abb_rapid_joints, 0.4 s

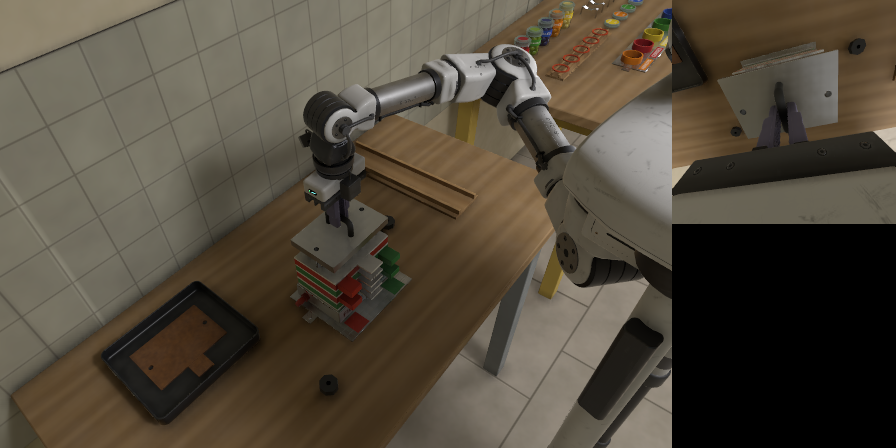R joints 30 105 -77 114 -73 97 -104, 617 210 207, 3 -2 -100, 20 -98 3, 12. Torso joints 665. Base. Camera 53 582 856, 60 -39 -70, -60 -80 -7
MoveAbsJ [29.5,104.6,-76.9,114.2,-73.4,96.7,-104.5], vmax, fine, tool0;
g_MoveTo 11.6;
Set_torso [665.2];
Set_base [0.0,0.0,0.0];

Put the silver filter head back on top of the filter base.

MoveAbsJ [29.5,103.8,-78.4,115.2,-75.1,95.7,-103.9], vmax, fine, tool0;
g_MoveTo 0.5;
